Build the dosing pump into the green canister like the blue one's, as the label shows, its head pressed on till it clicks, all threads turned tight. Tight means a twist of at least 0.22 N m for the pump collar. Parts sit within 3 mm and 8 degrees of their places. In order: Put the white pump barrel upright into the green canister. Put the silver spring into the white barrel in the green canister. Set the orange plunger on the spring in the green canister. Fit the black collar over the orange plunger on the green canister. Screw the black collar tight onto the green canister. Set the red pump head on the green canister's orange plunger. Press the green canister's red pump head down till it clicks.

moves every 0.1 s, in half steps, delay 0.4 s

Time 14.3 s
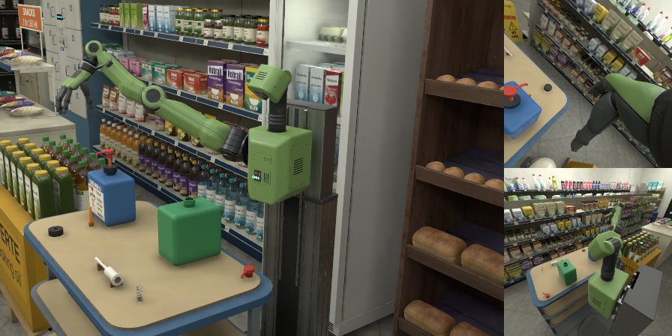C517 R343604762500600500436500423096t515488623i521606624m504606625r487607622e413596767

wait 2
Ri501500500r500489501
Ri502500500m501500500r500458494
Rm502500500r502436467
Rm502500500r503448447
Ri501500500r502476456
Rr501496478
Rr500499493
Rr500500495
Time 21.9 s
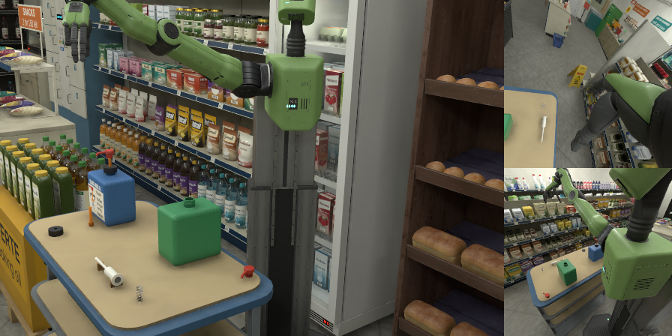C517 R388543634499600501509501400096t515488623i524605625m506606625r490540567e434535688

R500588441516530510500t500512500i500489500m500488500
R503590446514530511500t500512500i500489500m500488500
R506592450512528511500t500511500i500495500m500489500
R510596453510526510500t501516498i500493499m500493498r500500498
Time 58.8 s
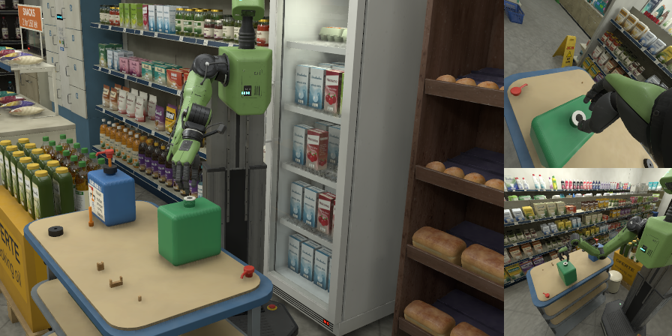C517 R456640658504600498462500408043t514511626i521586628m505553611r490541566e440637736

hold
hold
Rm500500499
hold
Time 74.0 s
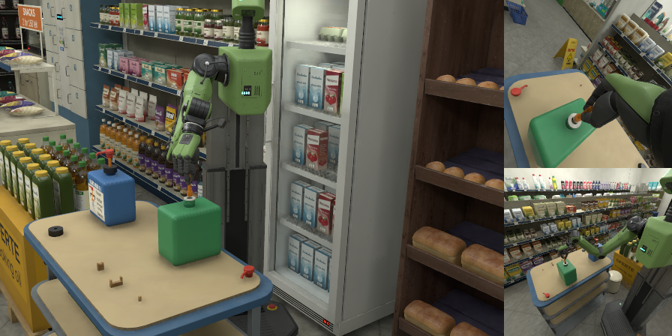C517 R456636658501600498465499406000t516537624i517556625m506545563r490543556e441635734

R500510502
R500514502
R500518500
R500522500
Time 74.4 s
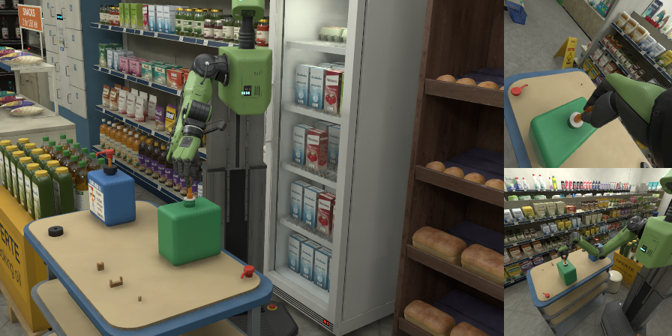C517 R456638658502600498464499407000t515537624i517555625m506545563r490543555e440636735

R498524500
R498526500502498500500
R498526500
R498526500
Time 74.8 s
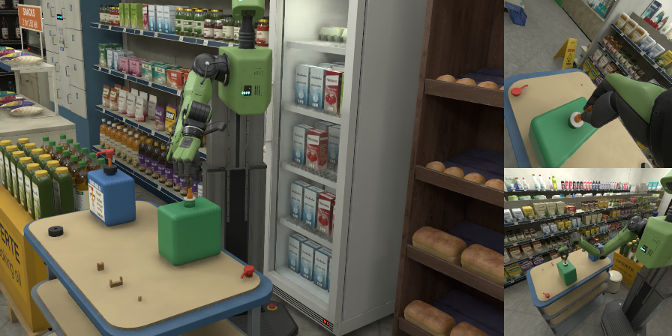C517 R456639658502600497464498407000t515537623i517556625m506545563r490543555e440637736

R498526500
R498528500
R498528500
R498500498500500500500
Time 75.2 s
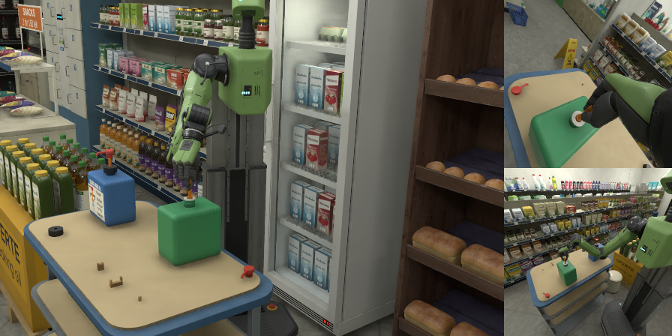C517 R456641658502600496465497406000t515537623i517555625m506545563r490543555e440637737

R498494498502500500500
hold
hold
hold
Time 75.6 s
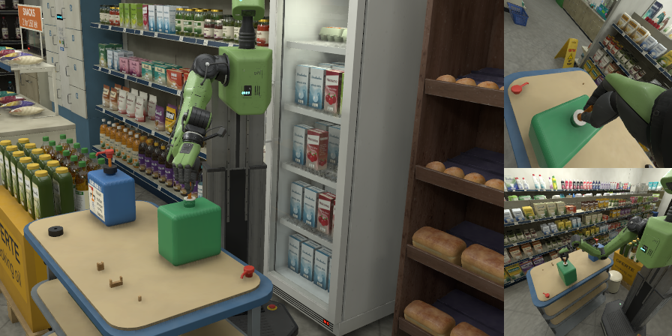C517 R456642658502600497465498406000t515537623i517556625m506545563r490543555e440638738

hold
hold
hold
Rt506525489
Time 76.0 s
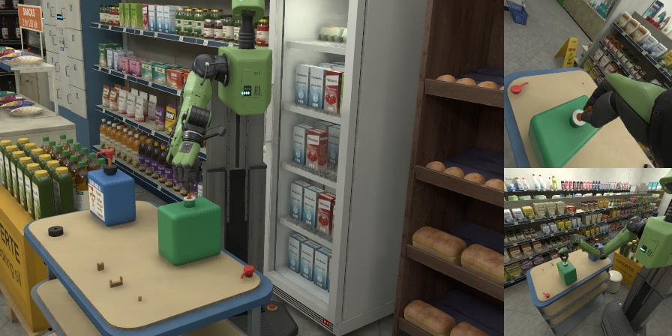C517 R456642658502600497465498406000t515537624i517556625m506545563r490543555e440638737

R502500502
R500502502
R498504500502502500500
R498504498
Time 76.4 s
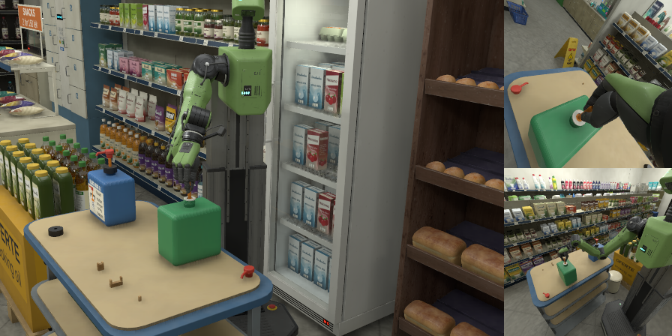C517 R456642658502600497465498406000t516537624i517556625m506545563r490543555e440638737

R500504498
R502502498500498500500
hold
R504502501
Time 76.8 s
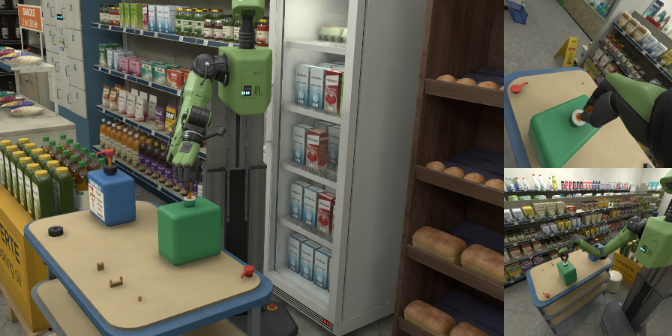C517 R456642658502600498465499406000t517537624i517555625m506545563r490543555e440637737

R503502503
R501502504t503525489
hold
R498500502
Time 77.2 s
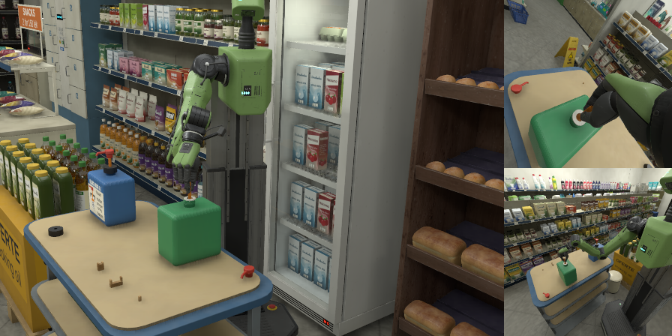C517 R456642658502600498465499406000t517537624i517556625m506545563r490543555e440638737

R498500502500502500500
R498500502
R498500500
R498500498
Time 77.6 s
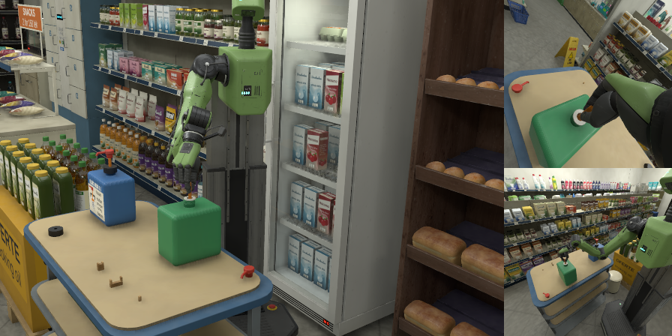C517 R456642658502600498465499406000t517537624i517555625m506545563r490543555e440638737

hold
R501500496
hold
hold
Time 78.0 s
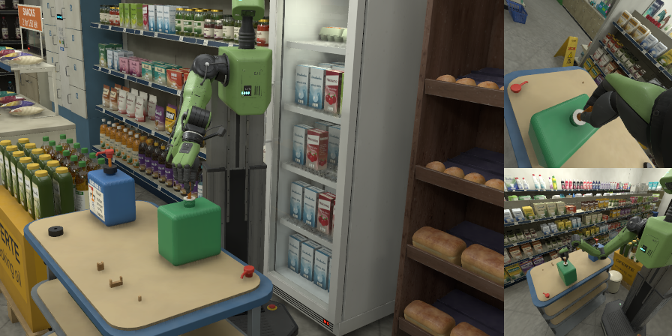C517 R455642658502600498465499406000t517537624i517555625m506545563r490543555e440638737

R502500502
hold
hold
R502500500
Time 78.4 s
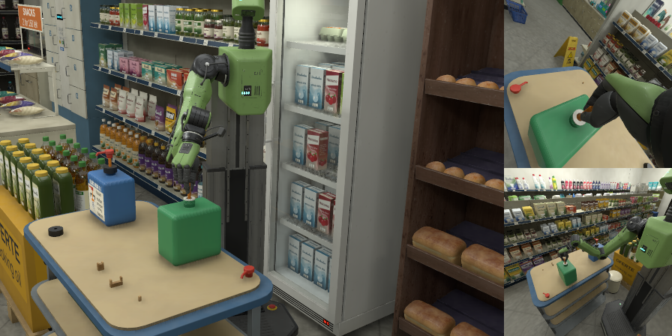C517 R455642658502600498465499406000t517537624i517555625m506545563r490543555e440638737

hold
hold
R502500500
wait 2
R502500500500500500500
Rt502525489i504474487
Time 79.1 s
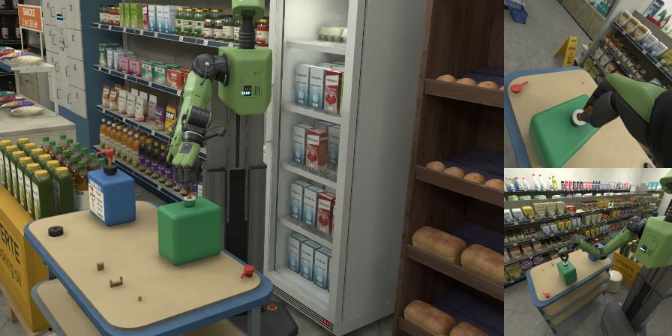C517 R456642658502600498465499406000t517537624i517555625m506545563r490543555e440638737

R502504500
R500508500
R500510502
R500514502
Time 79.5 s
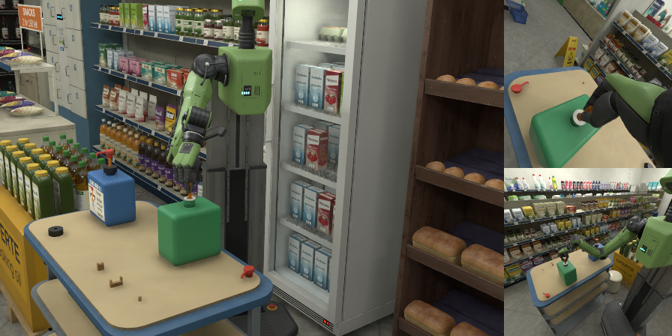C517 R456642658502600498465499406000t516537624i517555625m506545563r490543555e440638737

R500518500502498500500
R500520500
hold
hold
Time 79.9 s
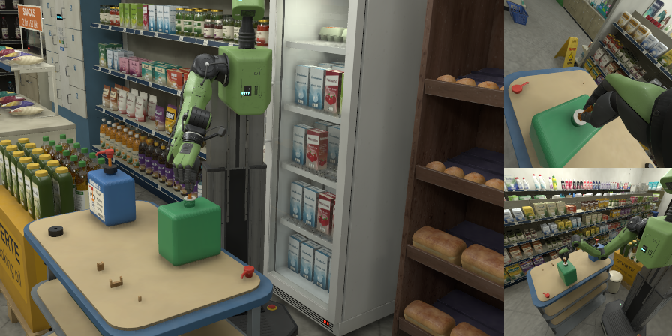C517 R456643658502600497465498406000t515537623i518556625m506545562r490543555e440638738

hold
Rt504521490
Rt504520491i502481490m500500501
R500502500t503511495i501490495m500500502r500499503
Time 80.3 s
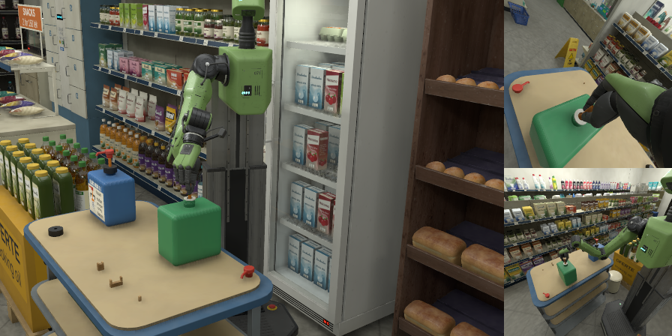C517 R456644658502600497466498406000t514540623i518553624m506545562r490543555e440638738

R502500498t502494501i499508501m500498507r500497506
R502500498t501484502i497519502m500498512r500498506
R500498498t501484502i497519502r500499506
R500494500m500500509r500500506
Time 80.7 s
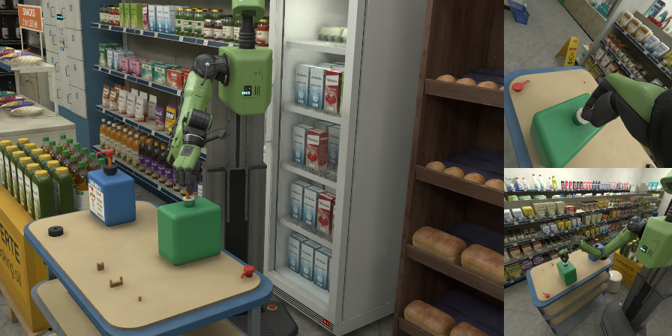C517 R456644658502600498466499406000t514542622i518550623m506545562r490543556e440639738

R500488500r500500504
R500472498500502500500m499501505
R500460498m499501501
R502456500500502500500m500500499
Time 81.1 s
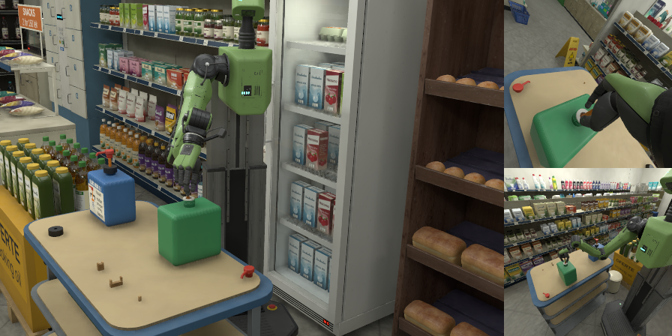C517 R456643658502600498466499406014t515526624i515568625m507543573r490540564e440638738

R502462502i500499500
R502478500m500500498
R500494500
hold
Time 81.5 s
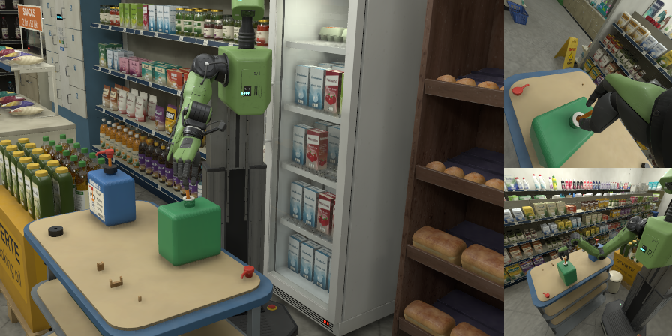C517 R456636658502600498465499406017t515525624i515570625m506544576r490540566e441635734

hold
Ri500501500
Rt500495501i500507501m500500505
Rt500484502i500519502m499506525
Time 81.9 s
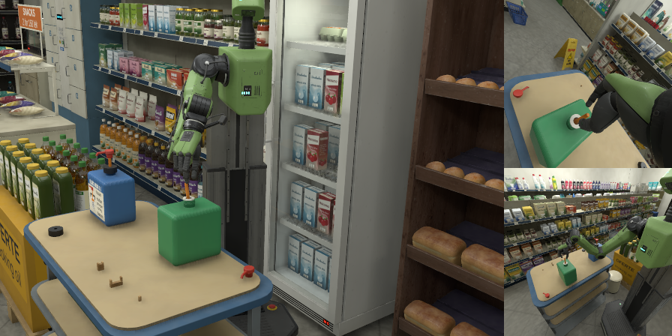C517 R457633658502600498464499407017t515525624i515569625m506544574r490540566e441634732

Rt500472501i503527501m498531545
Rt500469498i506527498m498557544
Rt500477497i507519497m500551526
Ri506509497m502536506
Ri503504499m502515500
hold
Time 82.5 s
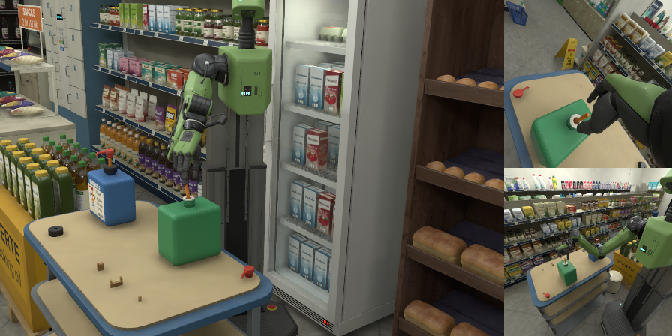C517 R457633658502600498464499407055t515505626i517592627m504558610r490540566e441634732

hold
hold
R480498508500510500500t500510501i500495501m500495499
R456498515502518502500t500517501i500488501m500488499
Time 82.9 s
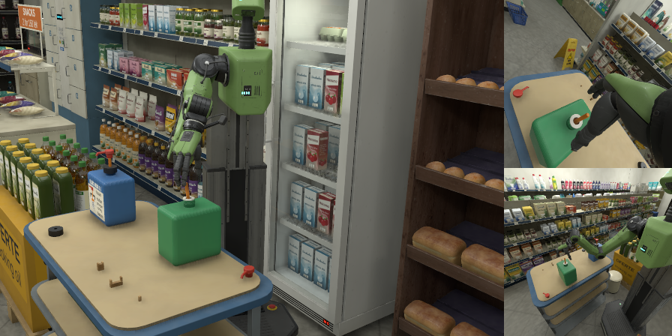C517 R457633658502600498464499407096t515488623i524606624m506605625r490540566e441634732

R435502515503526505500i500486501m500489500
R425506508503532503500t500512500i500488500m500487500
R418514499503536503500i500491500m500489500
R419522489505534503500t500510500i500498500m500495500
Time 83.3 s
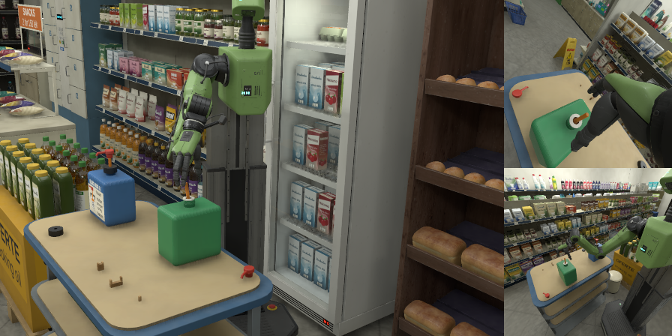C517 R454633659502600498460499408095t515493624i524603625m506604625r490540566e438634733

R418530483506534501500t500501500i500498500m500498500
R416534480506534501500i500498500m501498500
R414538480506534501500t500497500
R414540482504534501500m500498500
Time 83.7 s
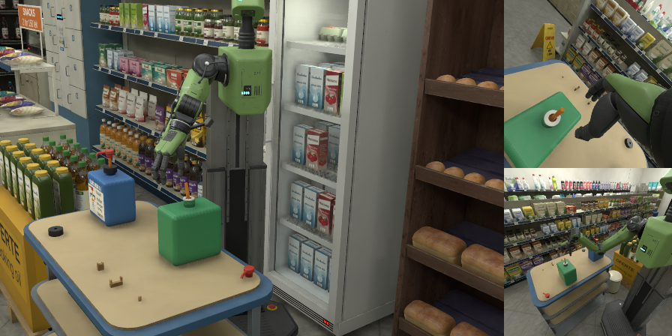C517 R437635660500600501439500421065t515508624i523587626m506588625r490540566e428631734

R413544488504536501500
R413546494504536499500
R414544500504534501500
R415540506504534501500
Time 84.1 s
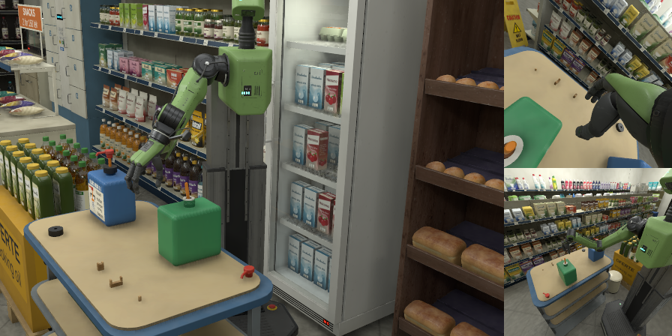C517 R422642656500600505423504436062t515509624i523586626m507586625r490540566e423627733

R419538514504534501500
R420536520502534502500
R423532525502534502500
R426528529502536502500
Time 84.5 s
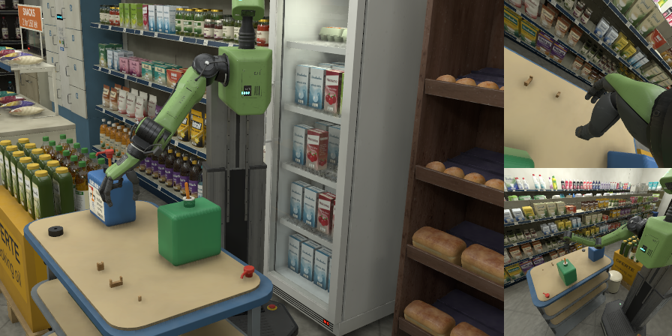C517 R401653655503600509408506462062t515508624i523585626m506586625r490540566e417622732

R430526532500536502500
R431524534499534504500
R431522536499534504500
R432520541499534504500
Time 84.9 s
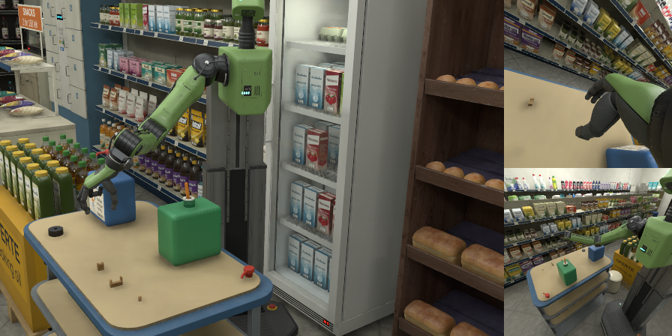C517 R384661659505599511401506488062t515508624i523585626m506586625r490540566e413618731

R434518543499534506500
R437516546499534506500
R438516550499534506500
R440516553499534506500
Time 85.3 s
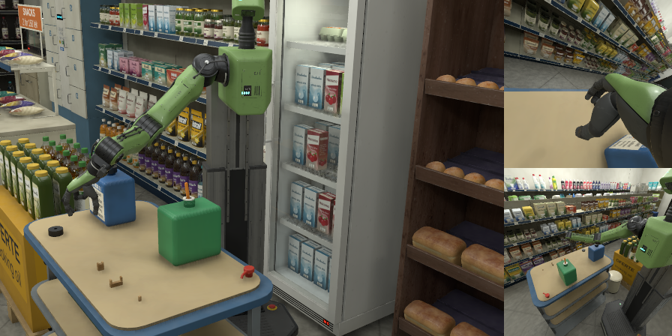C517 R368666666505599509401504514062t515508624i523585626m506586625r490540566e410614731

R439518557498534508500
R442522561498534508500
R449526559498528508500
R461530551498520508500
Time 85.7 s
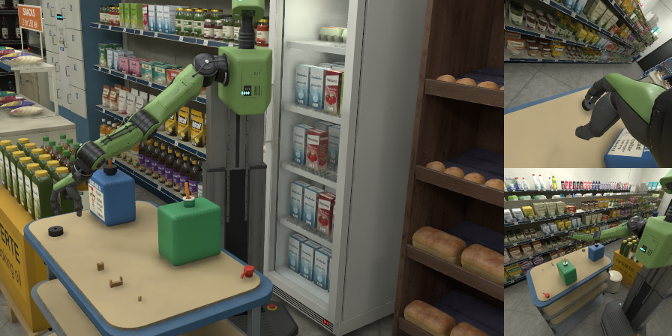C517 R356670675504600507407501536062t515508624i523585626m506586625r490540566e407612731

R474532535498510508500
R485530521498502508500
R494518509
R500506502500498502500
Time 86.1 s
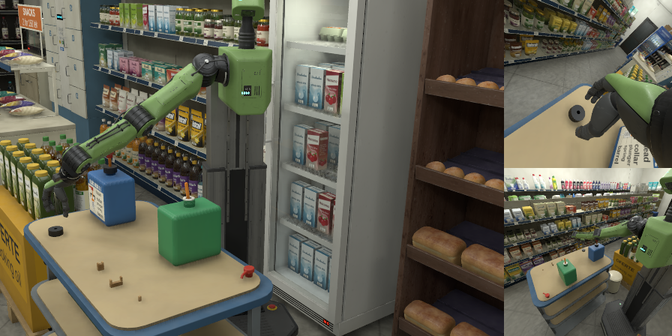C517 R342676689500600505419497559062t515508624i523585626m506586625r490540566e404608731

hold
hold
R502520500500492500500
R502540500500482500500
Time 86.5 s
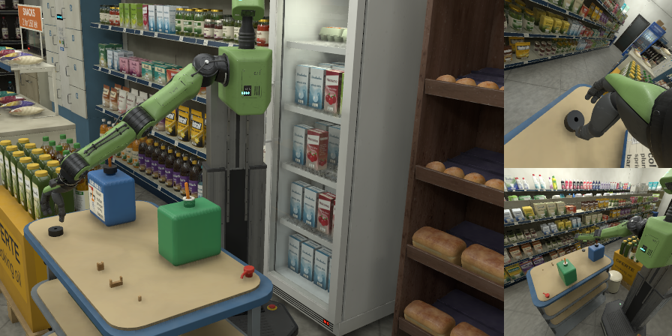C517 R339681693496600504421494561062t515508624i523585626m506586625r490540566e404610732

R502546500500478500500
R502542500500478500500
R502534500500482500500
R502524500498488500500
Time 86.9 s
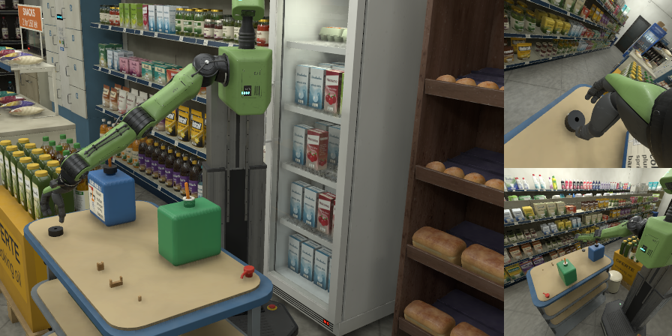C517 R339684693495600504418494557062t515508624i523585626m506586625r490540566e405612733

R500512498498494500500
hold
hold
hold
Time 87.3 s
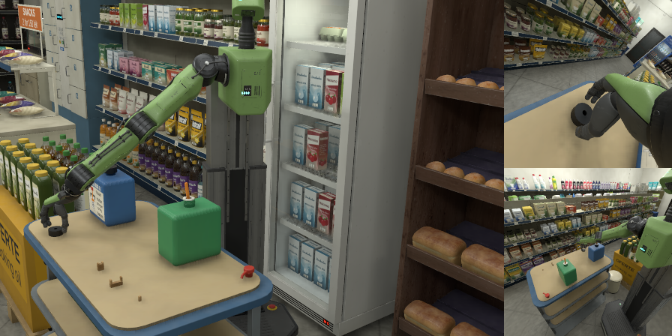C517 R340692693495600503411494545062t515508624i523585626m506586625r490540566e406615735

hold
hold
R498498502
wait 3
Rt500506500i500496500m500495500
hold
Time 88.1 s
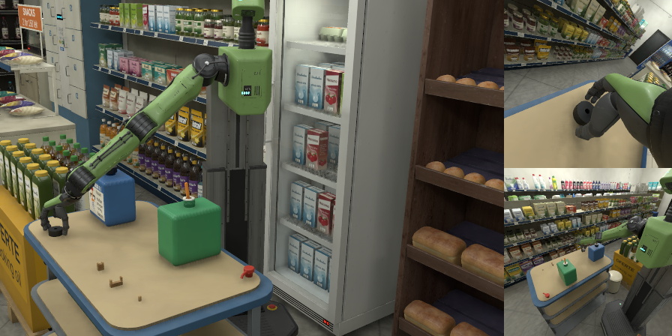C517 R339693693495600503410494543062t515508624i523585626m506586625r490540566e406615735

Ri500496500m500495500
Rt500504500i500495500m500495500
Rt500504500i500495500m500495500
Rt500504500i500495500m500495500
Rt500504500i500495500m500495500
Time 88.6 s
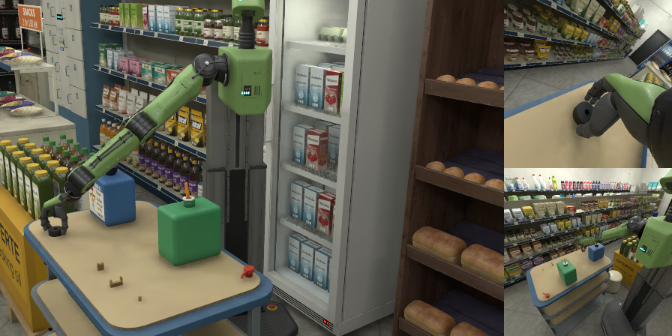C517 R339693693495600503410494543054t515513624i523582626m506581625r490540566e406615735

Rt500504500i500495500m500495500
Rt500499500i500494500m501500500
Rt500504500i500498500m500499500
Rt501513498i500495499m500495499r500500498
